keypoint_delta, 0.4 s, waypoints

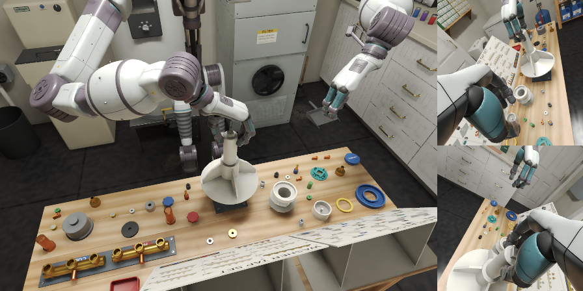R 26 526 542, 1 100 0, 100 -1 4, 32, tips 22 31 153, 34 84 155, 9 83 155. L 360 505 650, 0 100 0, 71 0 70, 39, tips 21 -28 153, 34 -87 155, 9 -88 154. Camera 835, -1 72 70, 100 2 0

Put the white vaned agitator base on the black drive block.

R501524501515501500486501499t503534489i497483495m499484493 L499499501504500502497500496t500501500i500500500m500500500
